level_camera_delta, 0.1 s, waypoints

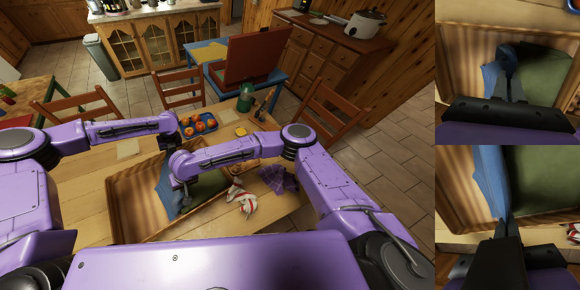R -142 595 196, -21 98 -1, 88 19 43, 9. L -224 596 361, -19 98 -4, 88 19 43, 10. Base. Camera 783, 0 82 57, 100 0 0

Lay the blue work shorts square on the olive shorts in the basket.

R528520517501499499491 L527520517501500499496 B500500500
